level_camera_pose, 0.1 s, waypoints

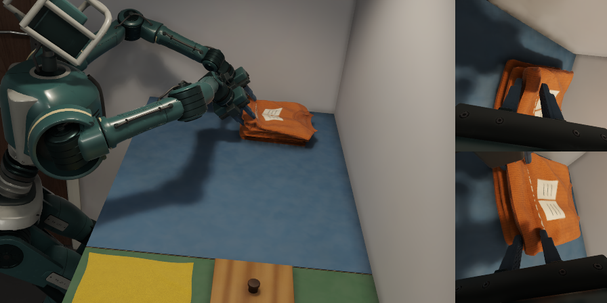R 128 830 1605, 62 71 34, 76 -65 -4, 32. L 137 831 1744, 64 75 18, 76 -65 -4, 32. Base. Camera 1708, 4 51 86, 100 -8 0
R532708651562571534576435496032 L534708686564575518576435496032 B500500500

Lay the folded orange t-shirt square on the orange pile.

R530707651561571535576436497032 L532707686564575519576436498032
